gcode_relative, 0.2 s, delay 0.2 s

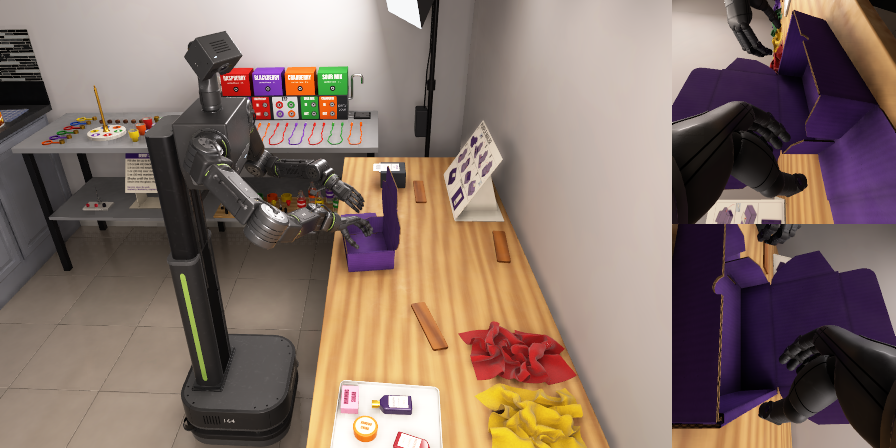R 523 -93 111, 61 -14 -78, 52 82 25, 49, tips 12 8 105, 17 70 105, 3 70 106, -10 71 102, -23 72 92. L 493 158 94, 62 12 -78, -43 88 -20, 40, tips 13 -13 105, 18 -66 105, 4 -66 105, -10 -66 102, -23 -68 91. Base. Camera 567 -1558 1037, -7 86 -51, 100 7 -3

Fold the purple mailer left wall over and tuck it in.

T1 G91 G1 X0.9 Y9.8 Z-8.0 A1.4 B6.4 C0.4 S49.5
T2 G91 G1 X2.5 Y17.1 Z-2.5 A-4.9 B2.6 C6.1 S40.2
